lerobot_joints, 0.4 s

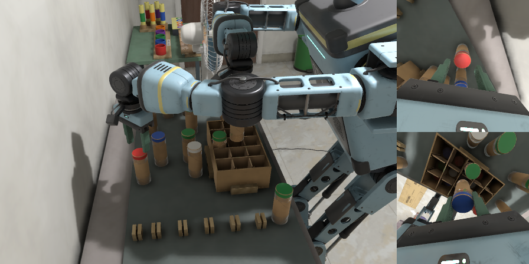R joints 114 7 -87 105 93 -93 49, 367 47 209, 1 0 -100, 77 -64 1, 43. L joints 108 5 -86 36 -95 89 -100, 665 122 159, 1 0 -100, 77 -64 1, 58. Torso joints 450. Base. Camera 475 909 752, 1 -81 -58, -100 1 -3
{"right_j1.pos": 113.5, "right_j2.pos": 6.6, "right_j3.pos": -86.7, "right_j4.pos": 105.3, "right_j5.pos": 92.7, "right_j6.pos": -93.1, "right_j7.pos": 48.9, "right_grip.pos": 39, "left_j1.pos": 108.3, "left_j2.pos": 5.1, "left_j3.pos": -85.7, "left_j4.pos": 35.6, "left_j5.pos": -95.2, "left_j6.pos": 89.4, "left_j7.pos": -99.6, "left_grip.pos": 53, "t1.pos": 449.8, "forward.pos": 0.0, "left.pos": 0.0, "turn_left.pos": 0.0}

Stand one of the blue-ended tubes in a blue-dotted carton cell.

{"right_j1.pos": 112.5, "right_j2.pos": 6.5, "right_j3.pos": -87.6, "right_j4.pos": 104.9, "right_j5.pos": 91.4, "right_j6.pos": -92.4, "right_j7.pos": 48.5, "right_grip.pos": 35, "left_j1.pos": 107.3, "left_j2.pos": 5.0, "left_j3.pos": -86.0, "left_j4.pos": 35.0, "left_j5.pos": -95.5, "left_j6.pos": 88.3, "left_j7.pos": -100.0, "left_grip.pos": 53, "t1.pos": 449.7, "forward.pos": 0.0, "left.pos": 0.0, "turn_left.pos": 0.0}
